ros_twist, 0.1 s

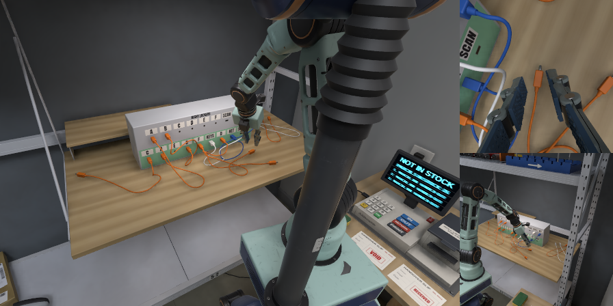R 494 -35 76, 34 -32 -88, -69 -72 0, 30. Camera -280 349 583, 78 -29 -56, -33 -94 4

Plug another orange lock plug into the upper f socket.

twist: {linear: {x: 0.021, y: -0.014, z: -0.103}, angular: {x: 0.00, y: 0.00, z: -0.04}}
gripper: {position: 0.030}
